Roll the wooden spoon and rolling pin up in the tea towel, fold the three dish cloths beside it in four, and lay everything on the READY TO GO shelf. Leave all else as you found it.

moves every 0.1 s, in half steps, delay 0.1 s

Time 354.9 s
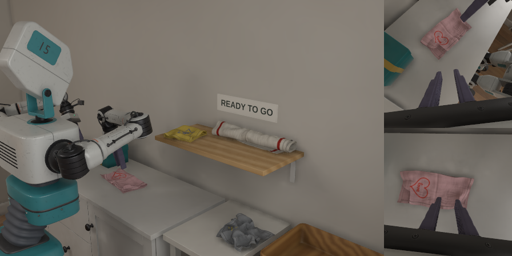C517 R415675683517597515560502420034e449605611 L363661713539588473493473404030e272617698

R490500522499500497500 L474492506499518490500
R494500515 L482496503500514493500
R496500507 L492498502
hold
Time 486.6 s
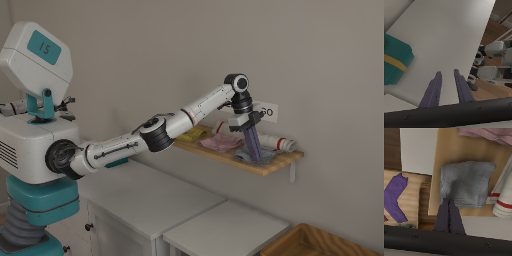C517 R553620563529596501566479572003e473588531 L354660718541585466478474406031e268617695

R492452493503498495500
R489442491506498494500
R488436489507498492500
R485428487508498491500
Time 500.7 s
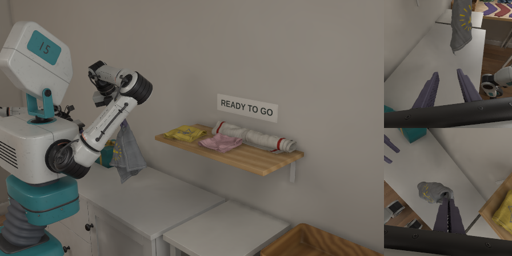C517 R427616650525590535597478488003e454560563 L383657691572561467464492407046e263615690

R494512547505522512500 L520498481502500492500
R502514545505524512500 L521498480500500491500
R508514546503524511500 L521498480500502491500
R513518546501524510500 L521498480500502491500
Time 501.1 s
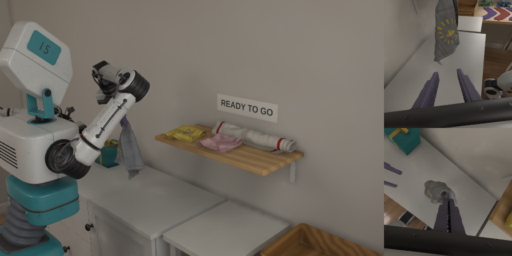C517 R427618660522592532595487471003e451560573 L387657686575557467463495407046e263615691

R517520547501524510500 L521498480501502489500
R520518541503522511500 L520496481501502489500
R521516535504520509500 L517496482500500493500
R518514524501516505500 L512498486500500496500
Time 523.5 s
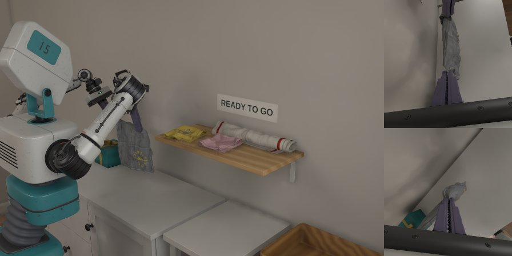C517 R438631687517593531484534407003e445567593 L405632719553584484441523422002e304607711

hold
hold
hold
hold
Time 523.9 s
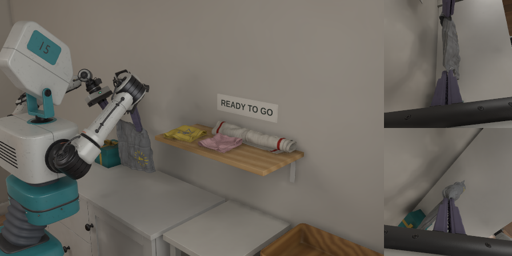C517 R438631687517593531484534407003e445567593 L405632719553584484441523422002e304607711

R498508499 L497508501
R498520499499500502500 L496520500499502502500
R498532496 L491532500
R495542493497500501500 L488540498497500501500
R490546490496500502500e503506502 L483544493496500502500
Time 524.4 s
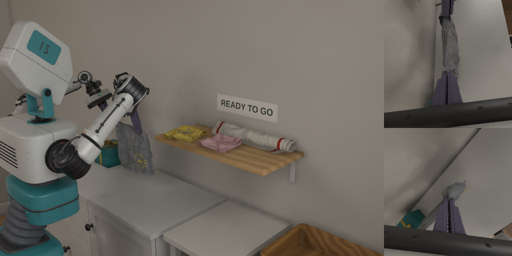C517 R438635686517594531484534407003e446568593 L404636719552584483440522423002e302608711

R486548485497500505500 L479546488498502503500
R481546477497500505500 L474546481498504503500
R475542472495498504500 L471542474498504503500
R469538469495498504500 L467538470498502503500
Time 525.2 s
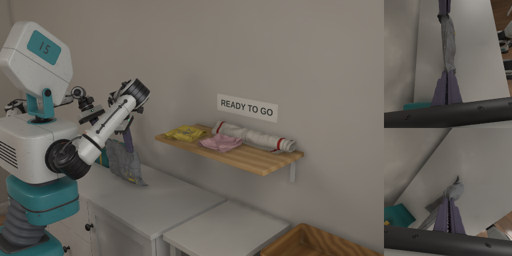C517 R427654676510596526484528405003e449570591 L392655709547586479437516424002e290615707

R470542467495498504500 L468540468496502507500
R471542470494498506500 L469540469496504507500
R469542469494498506500 L468542470496504507500
R469542469494496506500 L468540470495504504500
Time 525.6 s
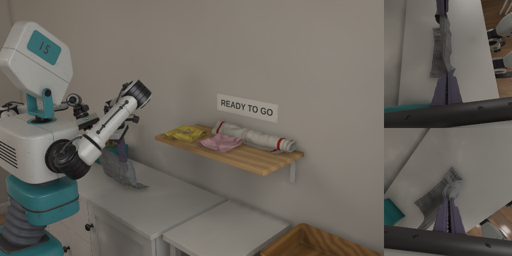C517 R421663669506597523485524404003e450571592 L385664702543587476435512425002e284617705

R471540470495496504500 L468540468495504504500
R471540470494498506500 L468540468496504507500
R471542470494498506500 L468540470496504507500
R471542470494498506500 L468542470496504507500
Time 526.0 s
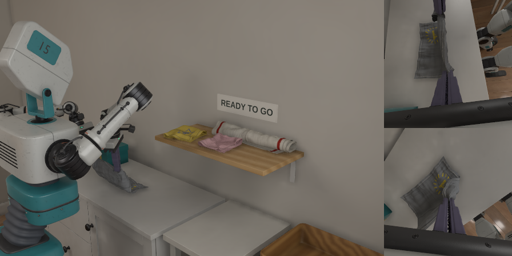C517 R414672662501598520486520403003e451573593 L378673695538588473432507427002e278618702

R471542470495496504500 L468542470497504505500
R471542470495496504500 L468542470496504507500
R471542470494496506500 L468540470498504508500
R471542470494496506500 L471540470498504508500
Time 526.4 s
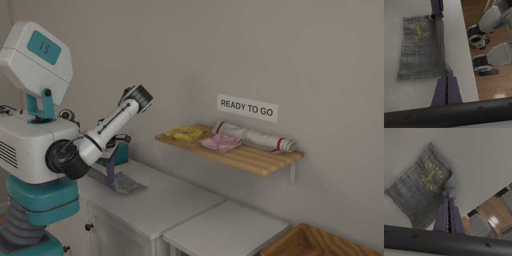C517 R407681656497599516488516402003e451576596 L372682689533589469430501429002e275619700

R473542471494496506500 L471542470496504507500
R475538474494496506500e493512517 L472538472496504507500
R478532478495498504500e494512515 L476532477496502507500
R485524482496498502500e496512511 L482524483497502505500
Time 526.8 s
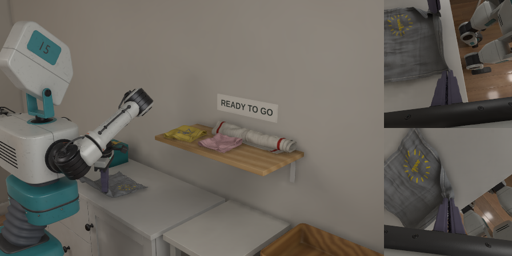C517 R401690650492599512490511401003e450579599 L365691682528590466428496431002e272620698

R489518487496498502500 L488516489
L494508494
hold
hold
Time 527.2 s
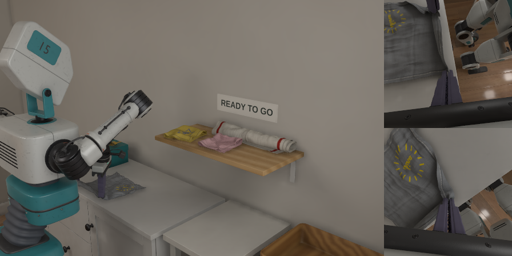C517 R399694647490599510491509401003e450581601 L363695680525590465428494431002e272620698

R500500500
R500500500500500500531 L500500500500500500532
hold
hold
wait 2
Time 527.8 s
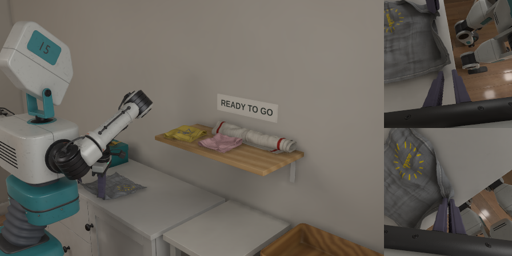C517 R399694647490599510491509401015e450581601 L362695679525590465428494431032e272620698

hold
hold
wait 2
R499484497 L495484501
R500466496 L491468504
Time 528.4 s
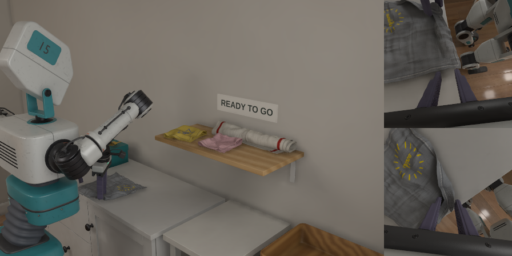C517 R399694647490599509491509401034e450581601 L362694679525590465428493431034e272620698

R500454493 L488456505
R500452493501494498500 L490454506
R503468495501482498500 L495468504502500501500
R505486499502472497500 L501482503503500502500
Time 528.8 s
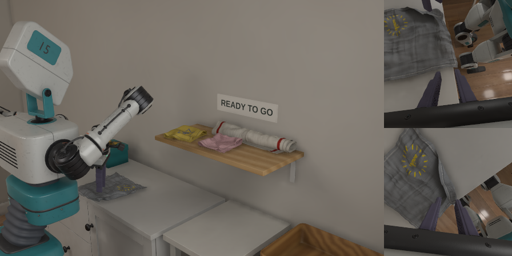C517 R399684646491599510495510401034e451577596 L360685681526590465428494431034e269618695

R506494501502468497500 L504490505503500502500
R506494501504466498500 L506492506503500502500
R506494501505466496500 L507492504503500502500
R508496502505466496500 L509494505503500502500
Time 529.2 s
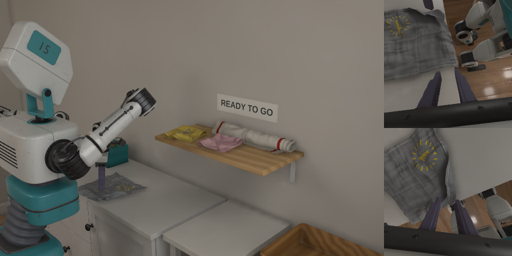C517 R400683646490599510519512403034e454578594 L361683682524592468428495431034e270618696

R509496505503466495500 L508494507504500500500
R508496507502466497500 L509494508504498500500
R508498507504466498500 L512496507503498502500
R510498506505466496500 L514496508503500502500
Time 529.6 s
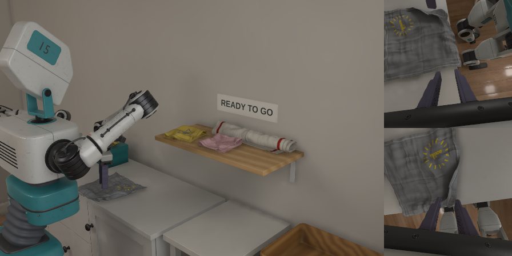C517 R402682647491599510544513411034e456580594 L363682683524593471428496430034e272618698

R510498506503466495500e504502498 L513496510503500502500e515494511
R509498508503466495500e508508498 L511498509504500500500
R509498508505466496500e511512497 L514498508504498500500
R510498506504466498500e509510496 L515498506503498502500
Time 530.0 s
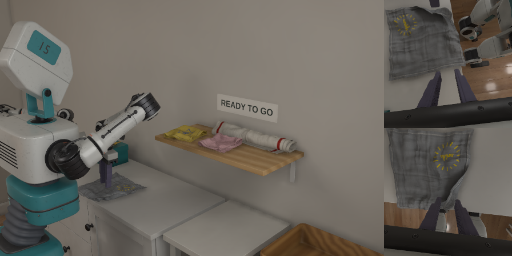C517 R404681648492599510566513426034e457582593 L366681685523594474428498430034e275618700

R510500506504466498500 L514498508503500502500
R509500508505466496500 L511500509504500500500
R509500508503466495500 L511500509504500500500
R508498507503466495500 L512500507503500502500
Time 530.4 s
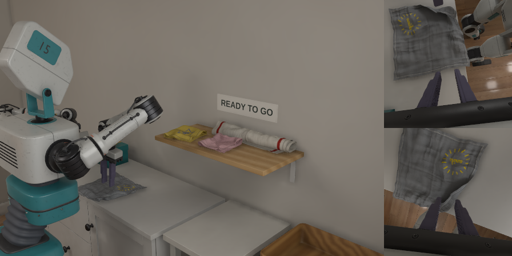C517 R406681650492599511583513447034e459584592 L369681686522595477429499430034e278618702

R509500505504466498500 L512500507503500502500
R509500505504466498500 L510500506505500503500
R509500505504466498500 L509500505
R509500505503466495500 L510502506503500502500
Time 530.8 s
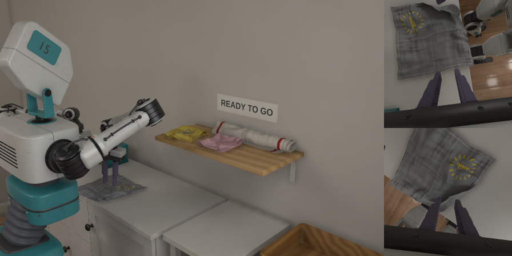C517 R408681651491599511595512470034e461587592 L371681688520596479429500430034e282618704

R509502505503466495500 L510502506502500504500
R506502506504466498500 L511502504502502504500
R508502507504466498500 L511500504505502503500
R509500505504466498500 L511500504505502503500
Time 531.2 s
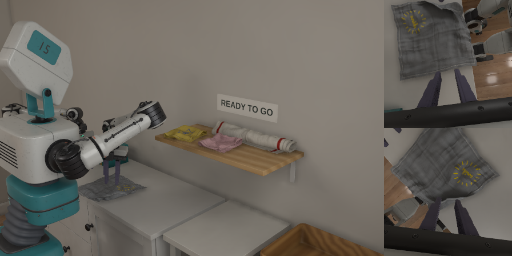C517 R410681652491599512599510496034e463589591 L373681689518597481428500430034e286618706

R509502505504466498500 L511502504
R508502507505466496500 L513504505502500504500
R506502506503466495500 L511504504502500504500
R509502505502466497500 L511502504503502502500
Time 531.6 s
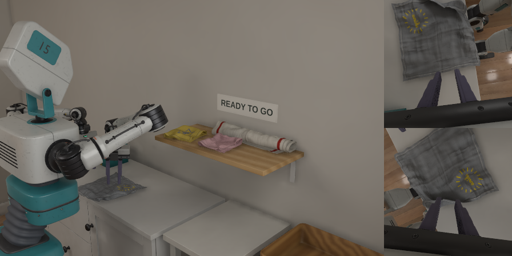C517 R412682653491599512597506523034e464592591 L376682690515598484428500431034e290618708

R509502505504466498500 L511502504503502502500
R508502507504466498500 L513502505504500505500
R508504507505466496500 L513504505504500505500
R508504507504468498500e500502500 L511504504
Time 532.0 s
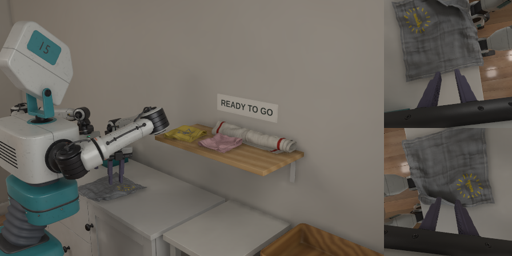C517 R413682654490599512588504547034e465594590 L379682691512598486427500431034e295618709

R507504504502470497500e500502500 L511504504503502502500
R505502503502474497500 L510504503
R503502502503480499500 L508504502502500501500
R503502502503486499500 L504502500502500501500
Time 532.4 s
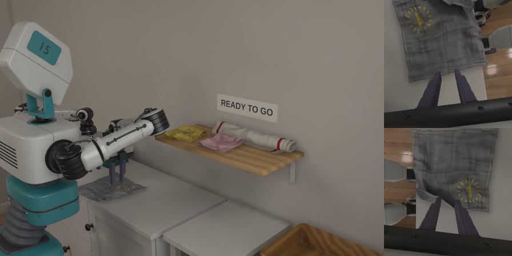C517 R415683655490599511576501565034e466595590 L381683692511599488427500432034e299618710

L503502499
hold
R500500500
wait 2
R499506502 L500506500
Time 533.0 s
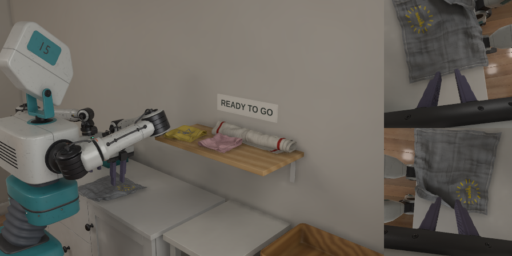C517 R415683656489599512573500568034e466596590 L382683692511599489427500432034e300619711

R497514505 L503514499
R496524507 L506522497
R496530507 L506528497
R496532507 L506532497
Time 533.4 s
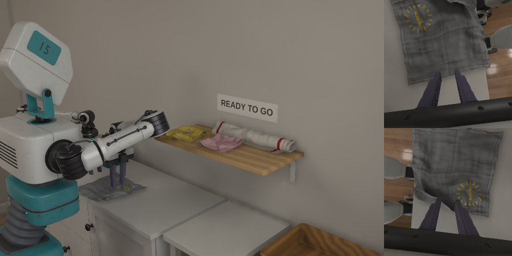C517 R414687657489599512573500568034e466598591 L382687691510599489427500432034e301620711

R495532509498500499500 L506532497
R495532509 L506530497
R497530510 L506530494
R496524507 L505526496
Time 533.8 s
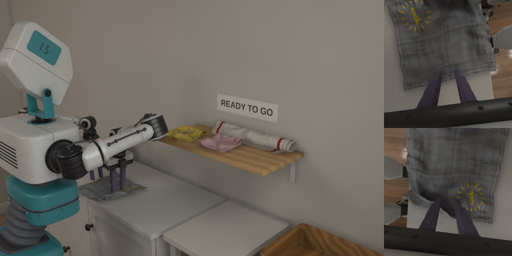C517 R414694658490599511573500568034e464601595 L384694690510599489427500432034e303622711

R497518505 L504518498
L503508499
hold
R500500500
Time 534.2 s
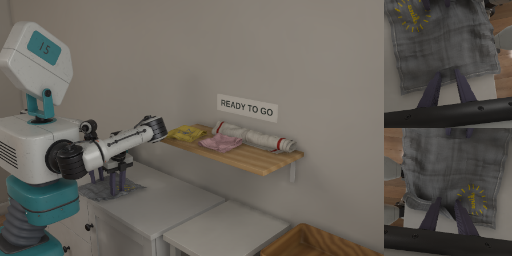C517 R413697659490599511573500568034e463604597 L384697690510599489427500432034e304624711

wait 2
R500502500 L500502500
R500504500 L500506500
R500506500 L500508500
R500508500 L500508500
R500508500 L500508500
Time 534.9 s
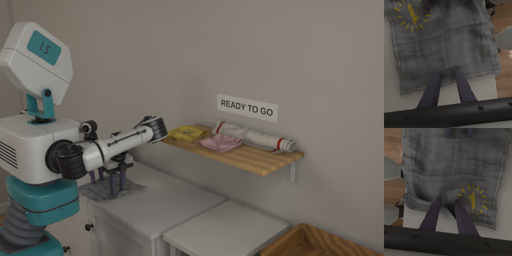C517 R413698659490599511573500568034e464604597 L385698690511599489427500432034e304624711

L500510500
R500508500
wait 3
R501508498500500500497 L500510500497500501497
hold
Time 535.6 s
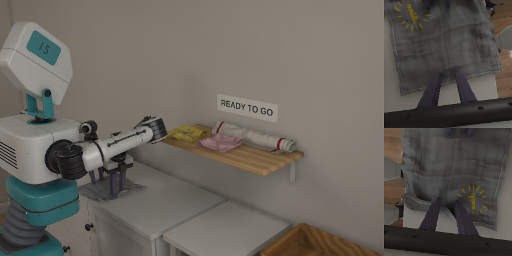C517 R413698659490599511573500568034e463605597 L385698690511599489427500432034e304624711

R500506500
L498508499
L498508499500498500497
R500506500501500498497
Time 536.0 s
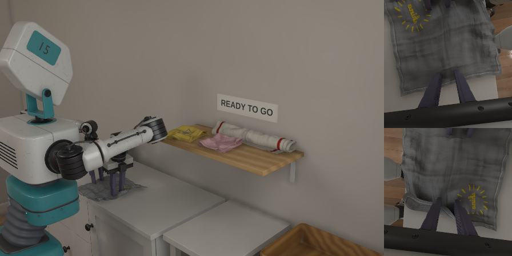C517 R413698659489599511573501568031e464605597 L385698690511599488427500432032e304625711

L498510499499500502497
R502506501500500500497
L498510499499500502497
R502506501500500500497
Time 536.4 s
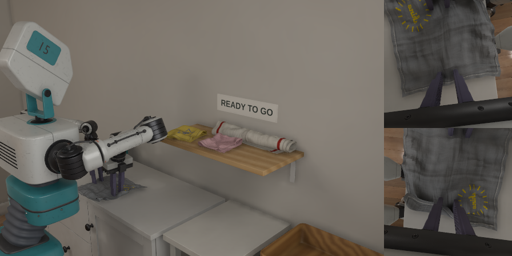C517 R413698659489599511573500568026e463605597 L385698690510599489427500432027e304625711

L497508501498500499497
R502506501501500498497
L498510499499500502497
R503506499500500500497
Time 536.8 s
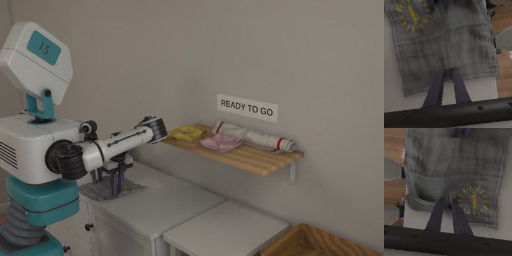C517 R413698659489599511573500568020e463605597 L385698690511599488427500432022e304625711

L497510501499500502497
R503506502500500500497
L498508499500500500497
R502506501501500498497
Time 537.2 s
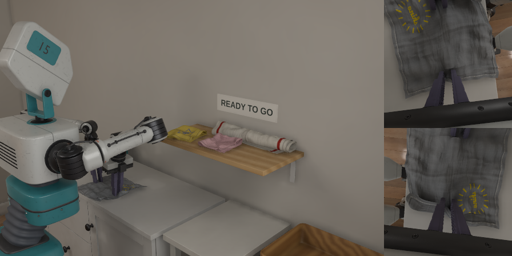C517 R413698659489599511573501568015e464605597 L385698690511599489427500432017e304625711

L498510499499500502497
R502508501500498500497
L497508501499500502497
R503506499500500500497
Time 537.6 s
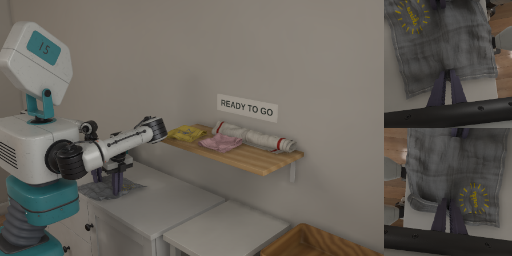C517 R413698659489599511573500568008e464605597 L385698690510599489427500432012e304625711

L497510501500500500497
hold
hold
R502508501 L498508499
